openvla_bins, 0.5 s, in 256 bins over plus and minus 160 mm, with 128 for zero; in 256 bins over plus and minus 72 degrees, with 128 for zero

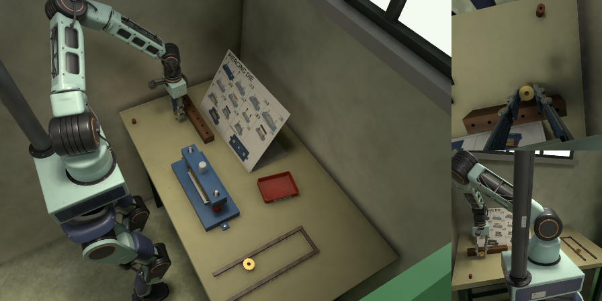R -197 -162 1428, -2 59 80, -53 -68 50, 33. Base. Camera 1099, 2 -60 -80

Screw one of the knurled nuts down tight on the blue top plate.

131 159 45 128 109 101 1 128 128 128
